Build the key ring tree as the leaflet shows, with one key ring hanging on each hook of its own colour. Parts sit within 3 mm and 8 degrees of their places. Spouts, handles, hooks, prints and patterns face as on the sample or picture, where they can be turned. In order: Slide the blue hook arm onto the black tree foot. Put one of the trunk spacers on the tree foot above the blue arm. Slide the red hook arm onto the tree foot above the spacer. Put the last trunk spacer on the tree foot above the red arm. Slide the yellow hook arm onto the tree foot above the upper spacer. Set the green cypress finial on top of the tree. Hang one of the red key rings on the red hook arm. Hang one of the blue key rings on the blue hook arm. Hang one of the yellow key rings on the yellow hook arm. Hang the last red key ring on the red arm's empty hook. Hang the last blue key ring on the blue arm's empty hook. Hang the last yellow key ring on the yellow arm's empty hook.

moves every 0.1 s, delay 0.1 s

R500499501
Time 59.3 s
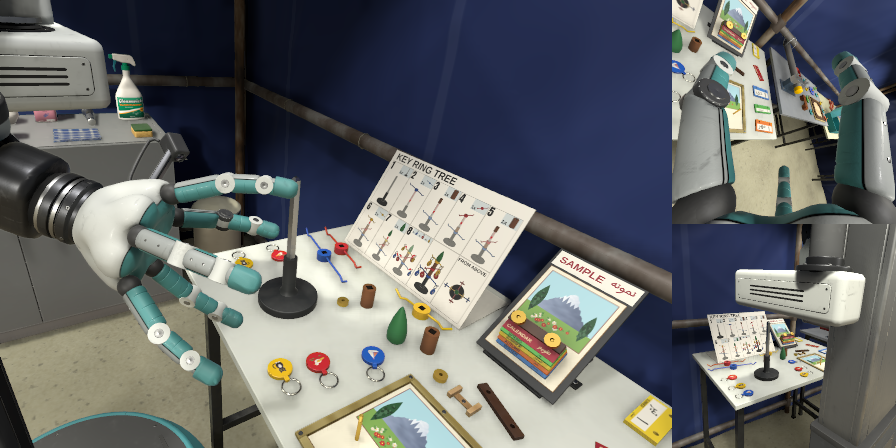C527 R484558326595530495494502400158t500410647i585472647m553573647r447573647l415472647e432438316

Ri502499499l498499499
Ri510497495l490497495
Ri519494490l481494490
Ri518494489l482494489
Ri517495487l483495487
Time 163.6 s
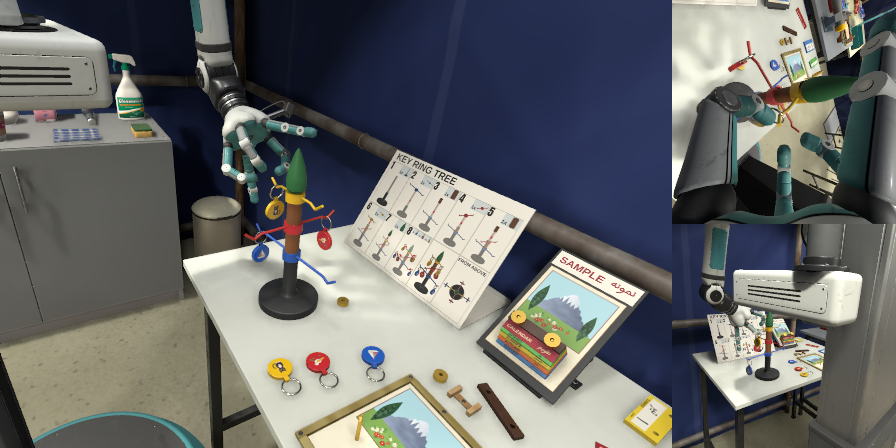C527 R474571428553560440433487427041t500472632i612463630m516523633r483523632l388464630e428433441

R491473447507510507500
R496483442507514507500
R501492442506518506500i502499498
R504500442506520505500
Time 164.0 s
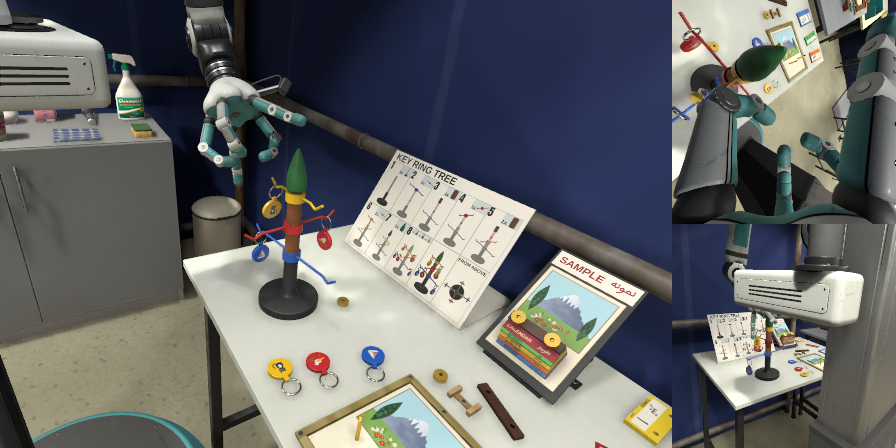C527 R469558407539571441425488435041t500472632i611464631m516523633r483523632l387464629e427416420

R507506443505522504500
R511511445504523503500i501500499
R514516446504522503500
R516521447503521502500
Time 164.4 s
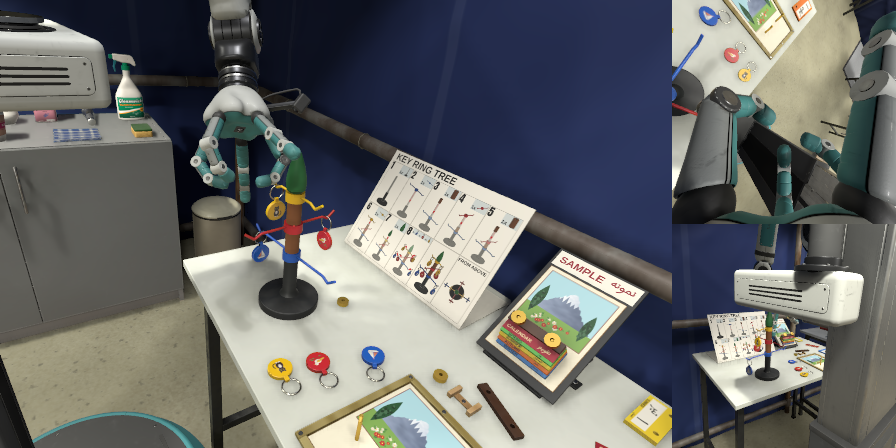C527 R471561382513578439408486462041t500472632i613463629m516523633r483523632l387464629e437415405

R519525449502521502500
R521529452502519501500i502499498
R524532455501516501500
R527535458500513501500
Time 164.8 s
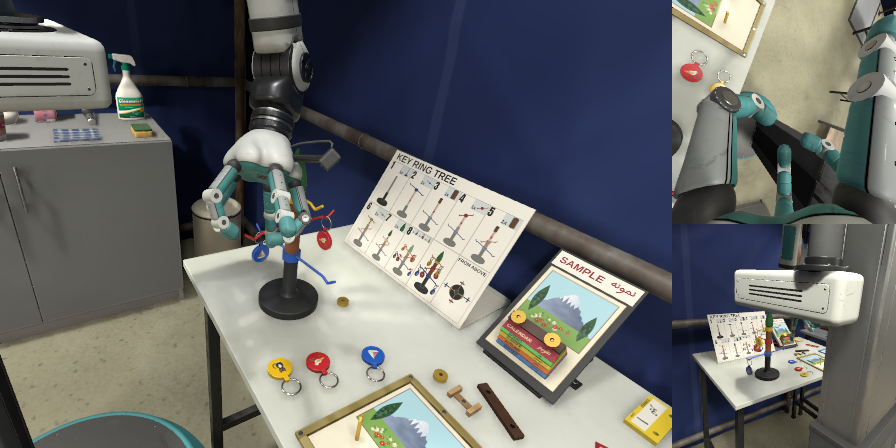C527 R479572360491581442402484492041t500472632i611464631m516523633r483523632l387464629e455424390

R530539463499510500500
R532542469498507500500
R533544479498503500500
R532545490498500500500
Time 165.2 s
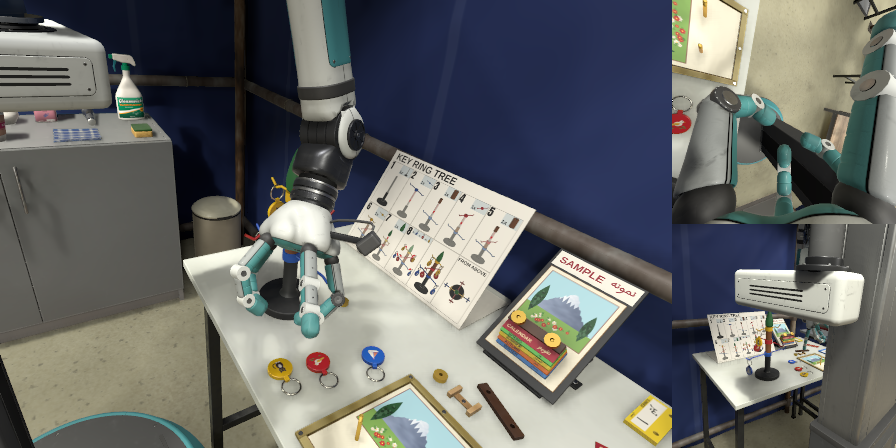C527 R492589343480581444402482509041t500472632i613463629m516523633r483523632l387464629e471442378

R526541498498498500500
R515533502498498500500
R506521503499498500500
R501509503500499500500
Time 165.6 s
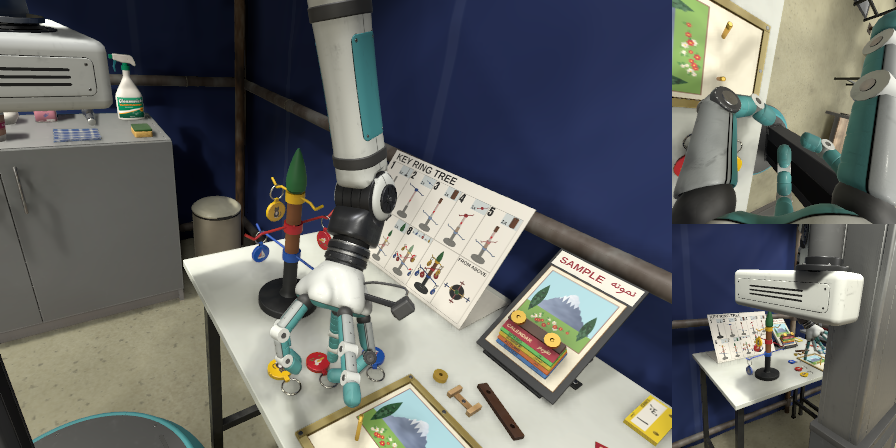C527 R503606340479579442402481510041t500472632i613463629m516523633r483523632l387464629e479462377

hold
hold
hold
R499499500
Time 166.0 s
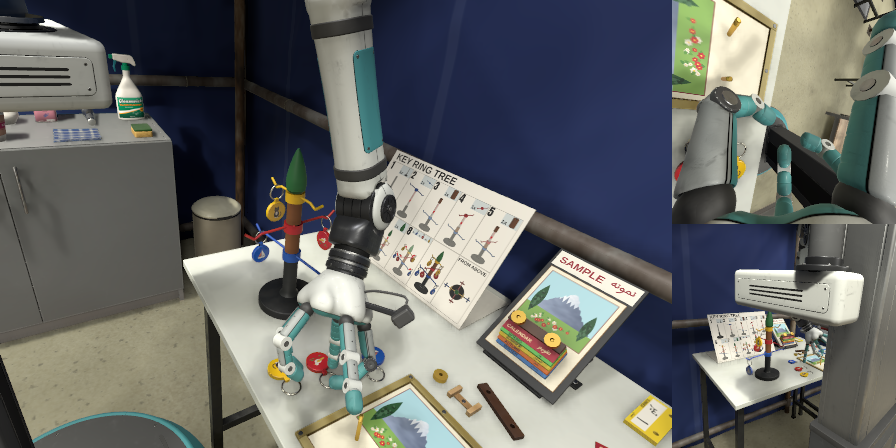C527 R503609341479579442402481509041t500472632i613463629m516523633r483523632l387464629e480464378

hold
R498499501
hold
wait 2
R499508500
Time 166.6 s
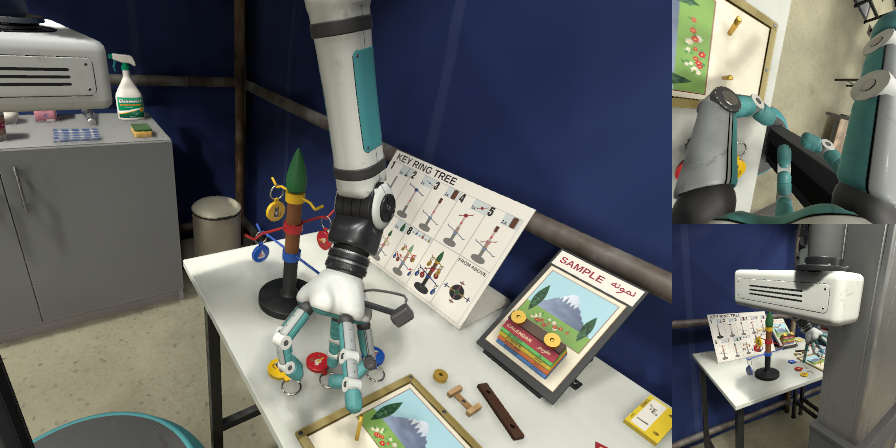C527 R503609341479579442402481509041t500472632i613463629m516523633r483523632l387464629e480464378

R499517500
R499518500
R498513500
R493507502
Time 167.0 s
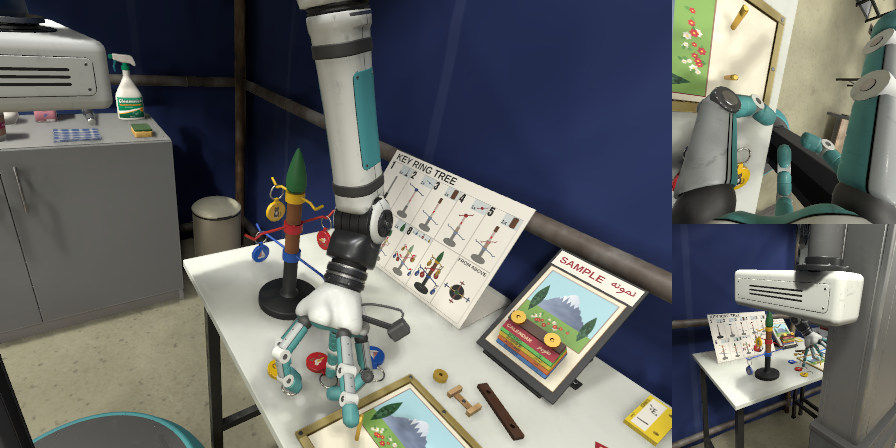C527 R503615341479579442402481509041t500472632i613463629m516523633r483523632l387464629e482469378

R488501504
R486499505
R486499505
R486499504
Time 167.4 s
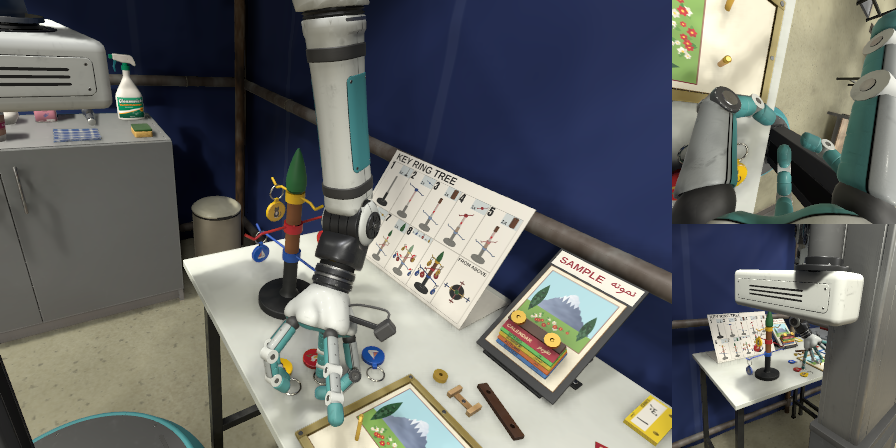C527 R499617343479579442402481509041t500472632i613463629m516523633r483523632l387464629e482470379

R487499503
R492499502
hold
hold
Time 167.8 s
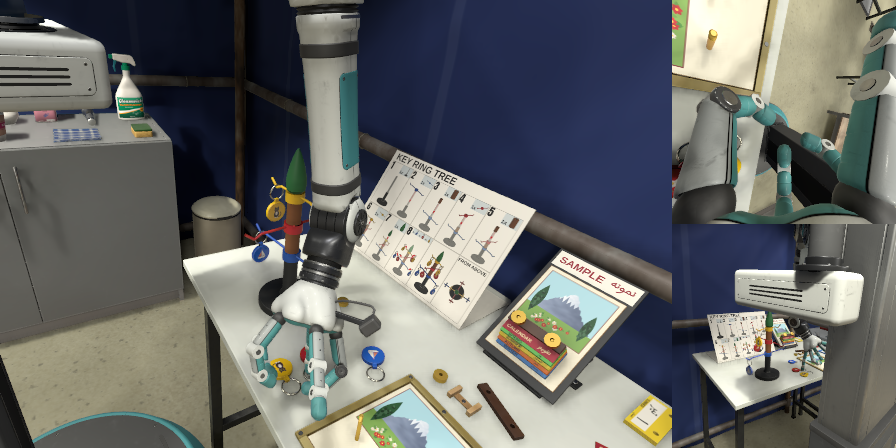C527 R494617344479579442402481509041t500472632i613463629m516523633r483523632l387464629e481469380

R499492500500499500500t500498500m501501500r499501500
R499485501501497501500t500496501m503504501r497504501
R498487502502490504500
R497493503504482508500t500497501m502502501r498502501
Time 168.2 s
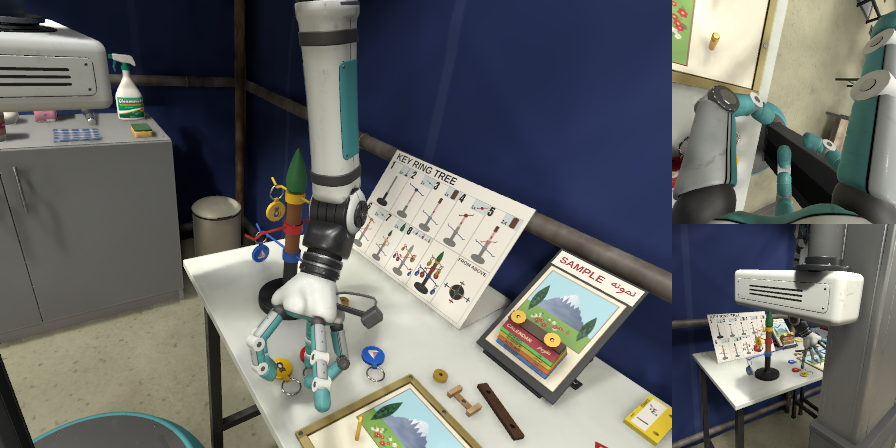C527 R494613344481579442402479504046t500469633i613463629m518525633r482525633l387464629e481465380

R497496504505477511500t500499501
R497497504505474512500
R497497504505474512500
R497497504505474511500
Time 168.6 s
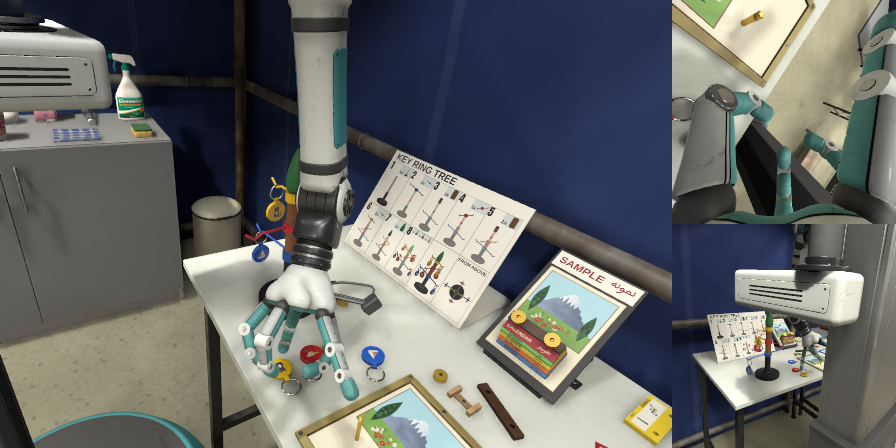C527 R494611346488581442412464468050t500467634i613463629m519526634r480526634l387464629e479462382

R497498505506474511500
R497499505505474512500
R497499505505474512500
R497499506505474511500
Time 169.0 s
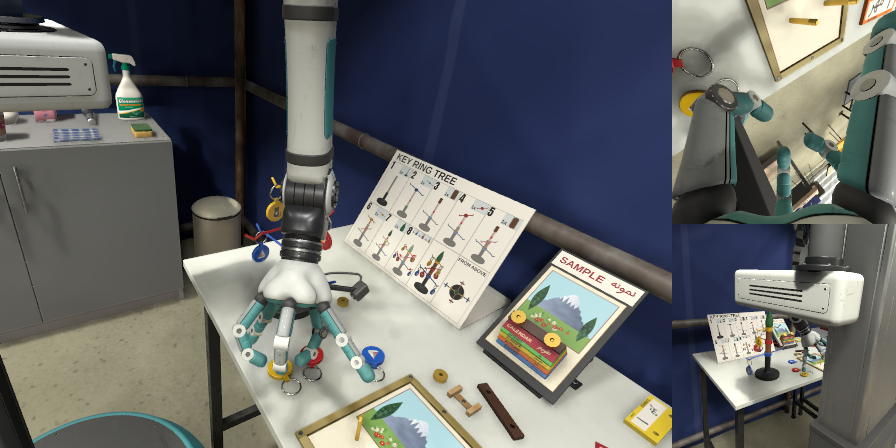C527 R493611349496584445440454434050t500467634i613463629m519526634r480526634l387464629e478459382

R497500505505474511500
R498500505505473511500
R499500505504473510500
R498500505504474510500
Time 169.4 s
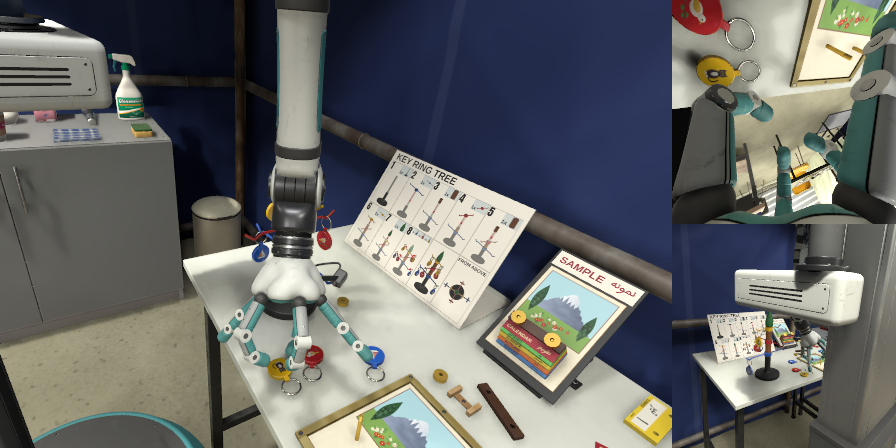C527 R493611351503587451481453414050t500467634i613463629m519526634r480526634l387464629e477456381

R498501506504474510500
R498501506504473510500
R498501506504473510500
R499501505504473509500
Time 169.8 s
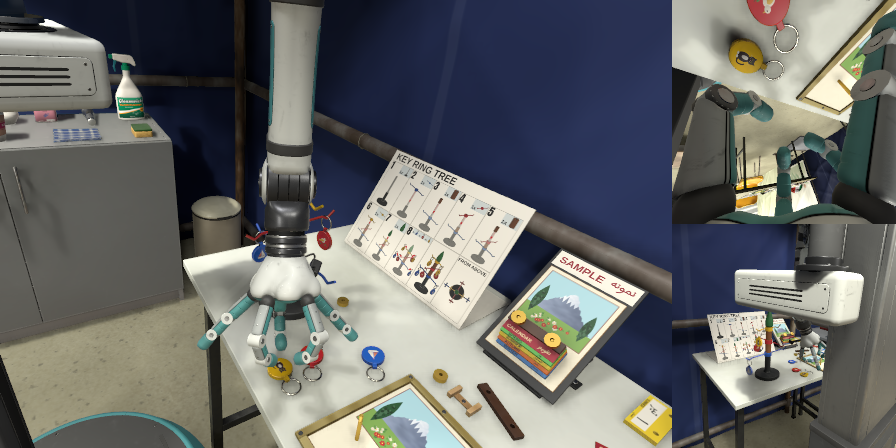C527 R492612354507590458519457412050t500467634i613463629m519526634r480526634l387464629e477454380

R500501505503473509500
R499502506503473509500
R499502506503472508500
R500502506503472508500
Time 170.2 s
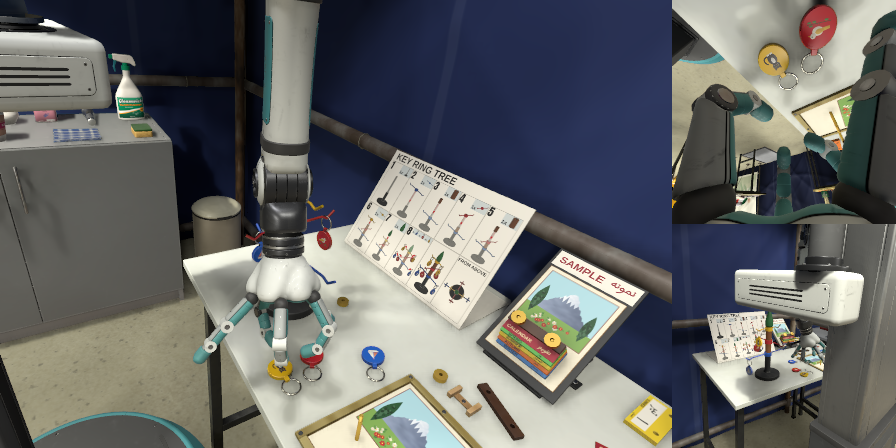C527 R492613357510594467564468430050t500467634i613463629m519526634r480526634l387464629e476453378

R500503506503472507500
R501503506503472507500
R500503506502472507500
R501503506502472506500
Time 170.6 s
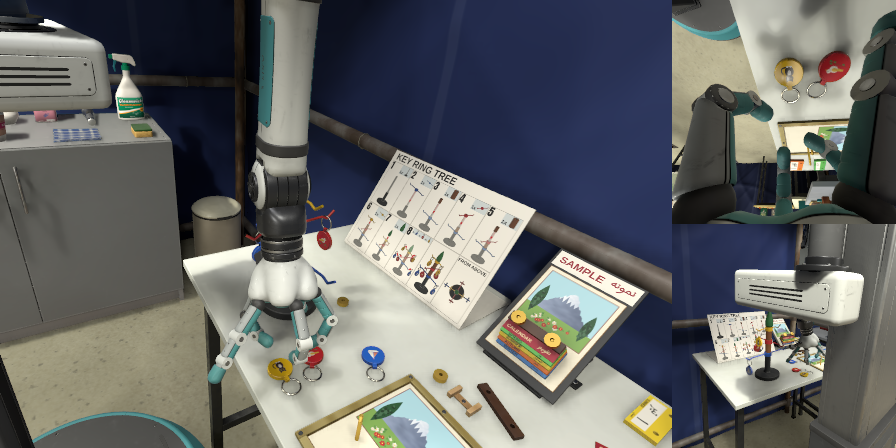C527 R493615360512596476591480464050t500467634i613463629m519526634r480526634l387464629e476453376

R501503506502472506500
R501503506502472506500
R501503506502472505500
R501503505502472505500
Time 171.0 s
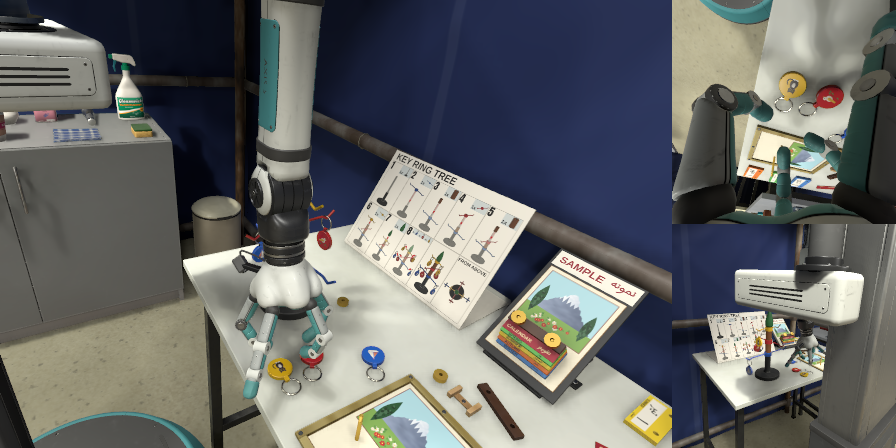C527 R494617363512598484599489506050t500467634i613463629m519526634r480526634l387464629e476454374

R502503505502472504500
R503503506501471504500
R502504506501471504500
R502504506501471503500
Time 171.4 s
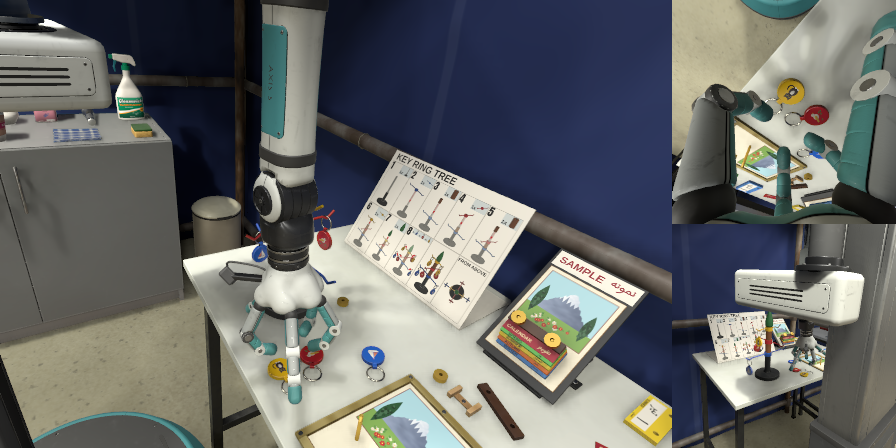C527 R495618366511599490590495543050t500467634i613463629m519526634r480526634l387464629e477455373

R502504506501471503500
R503504506501472503500
R504504506501472503500
R504503506500471502500
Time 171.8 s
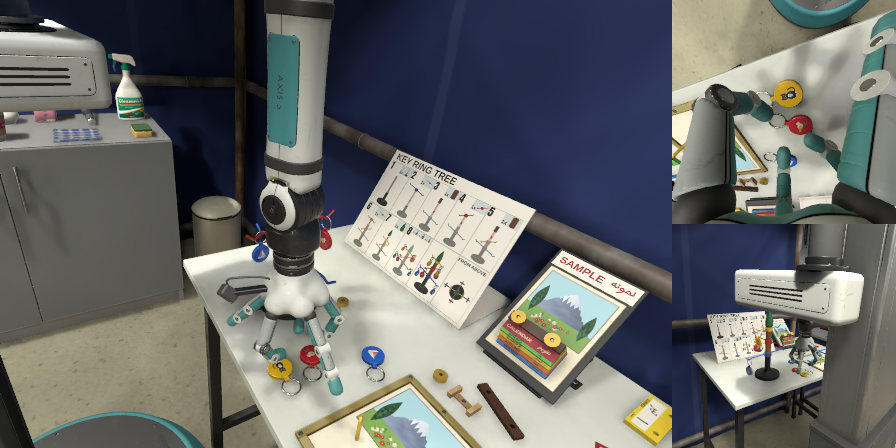C527 R496621369508600496558498581050t500467634i613463629m519526634r480526634l387464629e478457372

R504503506500471502500
R503504506500471502500
R503504506500471502500
R504504506500471502500
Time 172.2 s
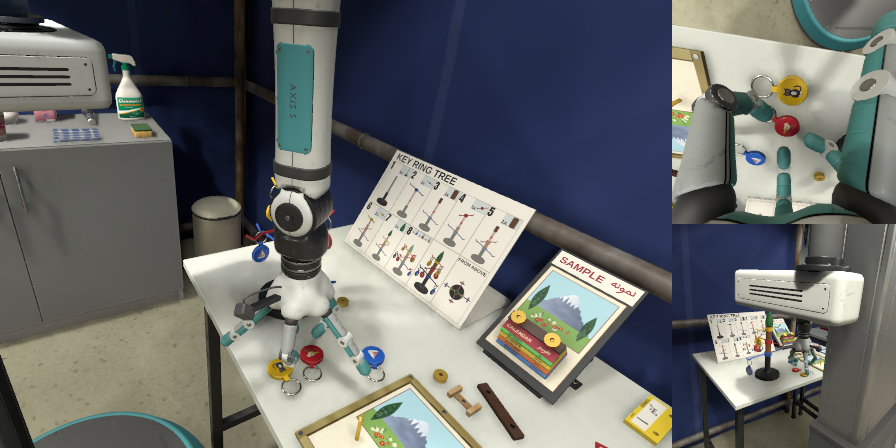C527 R498623372506600499516500599050t500467634i613463629m519526634r480526634l387464629e479460373

R504504505500471502500
R505504505500472501500
R505505506500472501500
R505505506499471501500
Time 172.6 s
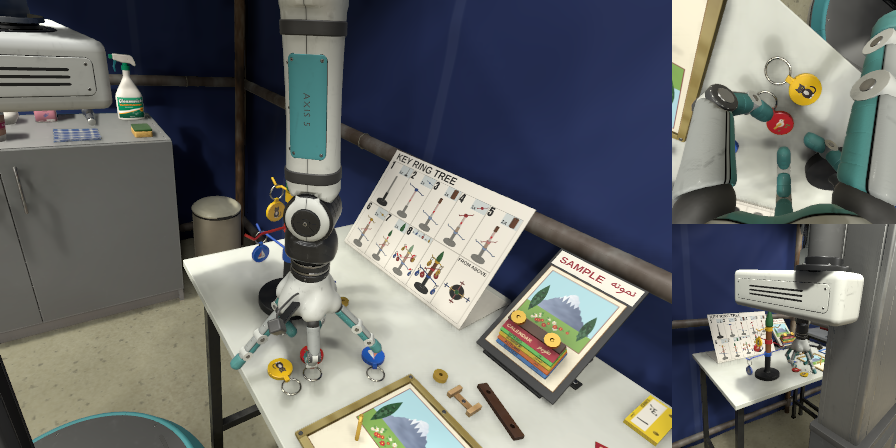C527 R500625374503600501477500597050t500467634i613463629m519526634r480526634l387464629e479462375

R505505505499472501500
R504505505499474501500
R503505503500479501500
R503505502500486501500
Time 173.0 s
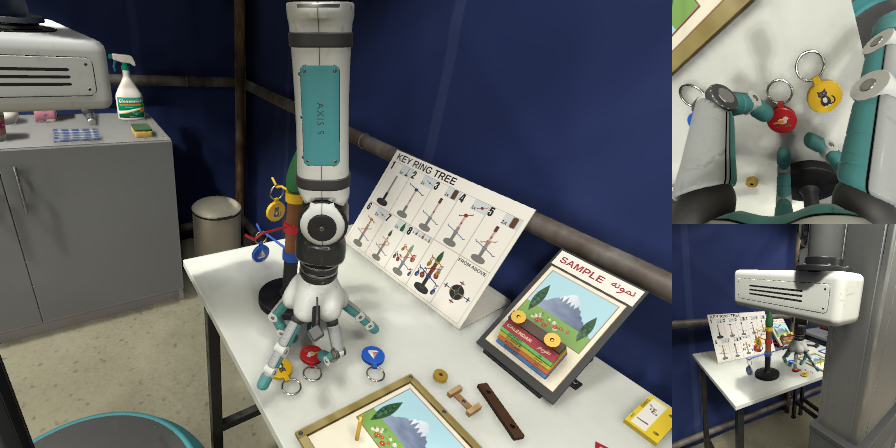C527 R502628377501600500439500579050t500467634i613463629m519526634r480526634l387464629e481465377

R501503501500493500500
hold
hold
R499506500500502500500
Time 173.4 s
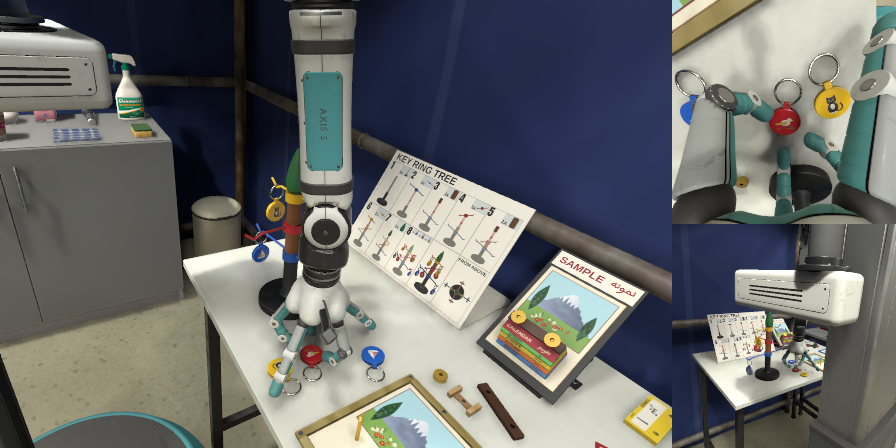C527 R503629377500600500428500570050t500467634i613463629m519526634r480526634l387464629e481467377

R499514500
R499515500500501500500
R499510500t500502499m499499499r501499499
R498505500t500505499m497496499r503496499
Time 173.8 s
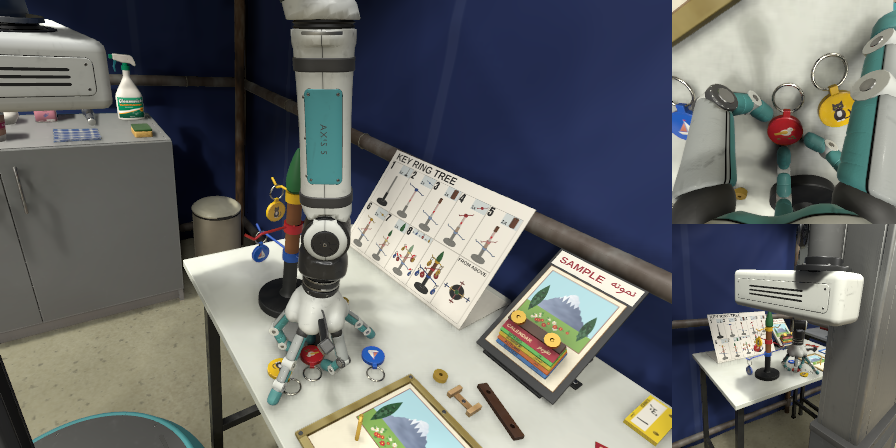C527 R503635377500600500430500571049t500468633i613463629m519526633r481526633l387464629e482472378

hold
Rm497496500r503496500
Rm497496500r503497500
Rt500496501m500500501r503497500
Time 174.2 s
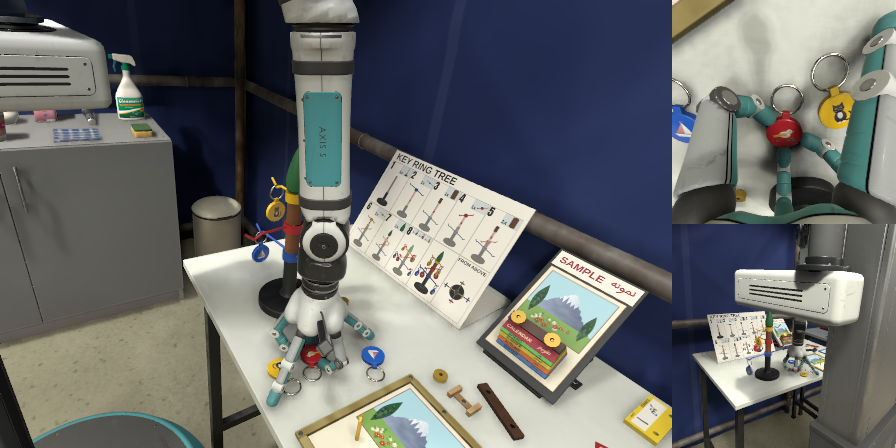C527 R503635377500600500430500571040t500472632i613463629m517523632r483523632l387464629e482473378

Rt500503500i499500501m499500500r501500500
Rt500507497i497501503m498497498r502498498l504501504
Rt500511495i494502505m496495496r504495496l506502505
Rt500510495i493503507m495493496r504494496l506502505
R499500500i494502505l506502505
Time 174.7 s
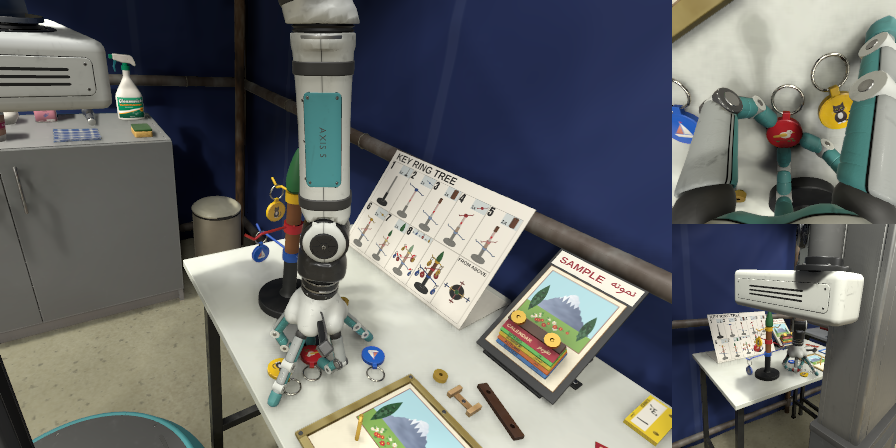C527 R503635377500600500430500571037t500474631i610464632m516522631r484522631l390465632e482473378

R499496500t500508496i494502505l506502505
R499490500
R499480500i494502505l506502505
R498470500i494502504l506502504
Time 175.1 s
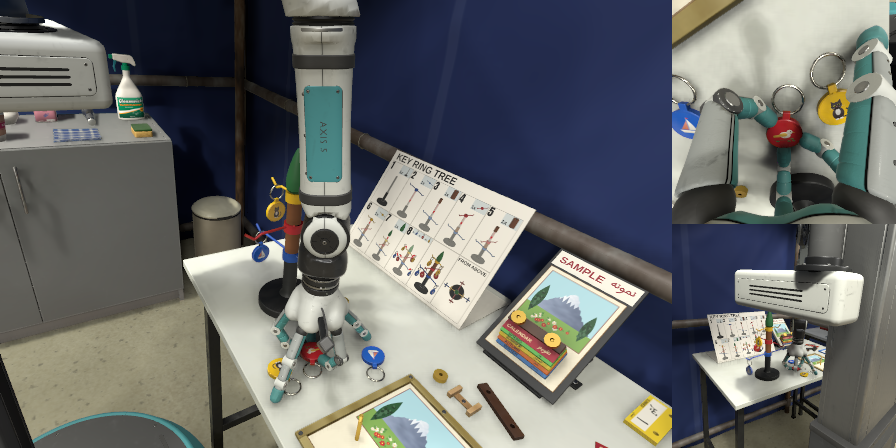C527 R503632377500600500430500571037t500474632i604466636m516522632r484521631l396466636e482471378

R497458501500500499500i494502504l506502504
R494448502499499498500
R491443503499498499500i495502503l505501503
R489442505499497499500
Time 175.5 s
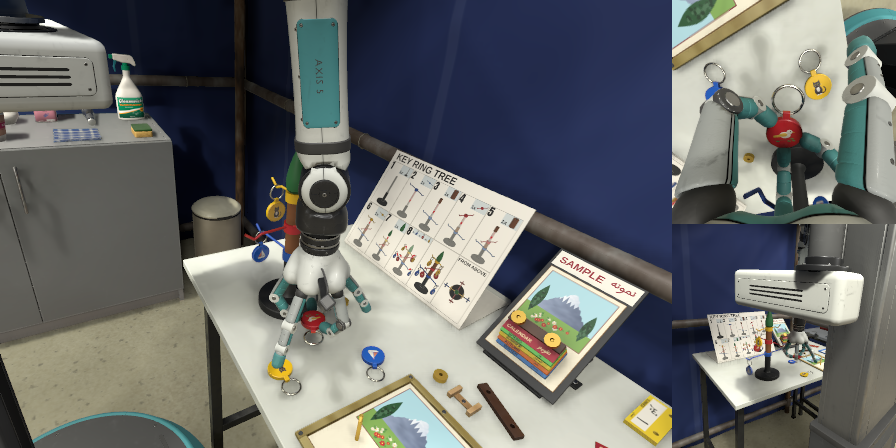C527 R502613378502600499429502570037t500474632i598468641m516522632r484521631l402468641e477454378

R487442508499496499500
R486442510499494499500i497501502r505494497l503501501
R485444513498492499500
R484445516497491499500l502501501
